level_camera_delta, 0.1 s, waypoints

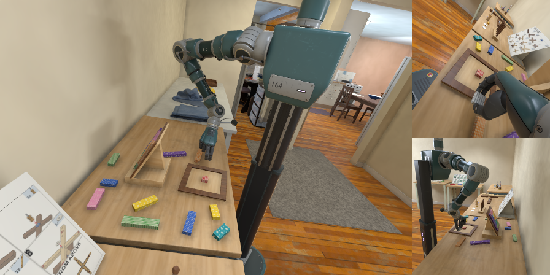R 95 504 816, 0 100 1, -18 1 -98, 25, tips 15 26 124, 23 66 125, 7 66 125, -9 40 59, -21 40 53. Base. Camera 577, 7 44 89, 99 -16 0

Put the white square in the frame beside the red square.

R469496431499502500486t501513496i499494498m500494498r499501498l500500499 B500500500
